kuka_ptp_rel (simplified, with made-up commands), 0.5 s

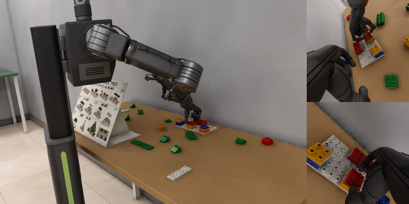R joints 63 23 -102 91 26 -53 76, 503 -5 34, -4 2 -100, 95 31 -3, 21, tips 14 16 91, 14 60 91, 6 38 52, -8 36 47, -18 35 43. L joints 86 55 -119 104 96 -24 -25, 477 180 111, 1 0 -100, -45 89 0, 28, tips 13 -11 90, 13 -67 92, 5 -37 63, -8 -34 55, -18 -33 50. Torso joints 767. Base. Camera -147 -1202 506, 35 90 -25, 92 -38 -8

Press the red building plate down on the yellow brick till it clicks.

R: PTP_REL {A1 0.47, A2 0.08, A3 0.24, A4 0.95, A5 0.33, A6 -1.29, A7 -0.43}
R: GRIP(24.5)
R: SET_thumb({thumb_x 0.3, thumb_y -1.7, thumb_z 0.0})
R: SET_index({index_x -0.2, index_y 3.3, index_z 0.0})
R: SET_middle({middle_x 0.0, middle_y -1.5, middle_z 9.4})
R: SET_ring({ring_x 0.1, ring_y -1.6, ring_z 6.6})
R: SET_little({little_x 0.5, little_y -1.3, little_z 5.0})
L: PTP_REL {A1 -0.03, A2 -0.02, A3 0.02, A4 -0.05, A5 0.05, A6 -0.01, A7 -0.05}
L: GRIP(28.6)
